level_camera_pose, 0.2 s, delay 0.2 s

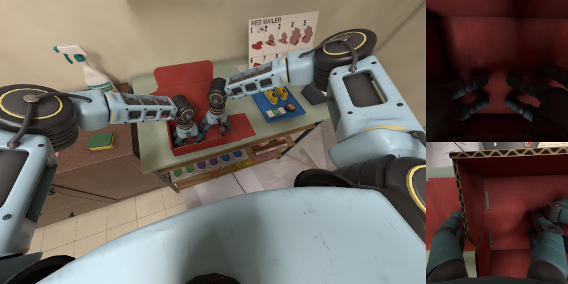R 27 552 376, 0 100 0, -97 0 -26, 112, tips 18 -66 132, 19 64 132, -19 65 131, -19 -66 131. L -90 577 325, 0 100 0, 96 0 29, 23, tips 19 20 109, 19 -19 109, -19 -20 109, -19 19 109. Base. Head -17 61. Camera 573, 3 87 49, 100 -3 0
R507638344500600500403500474112t500500500i500500500m500500500r500500500 L477644331500600500596500529023t500500500i500500500m500500500r500500500 B500500500 E500500

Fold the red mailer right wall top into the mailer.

R507628344500600500403500474087t500516500i500485500m500485500r500516500 L477647331500600500596500529028t500502502i500498503m500499502r500503503 E501500
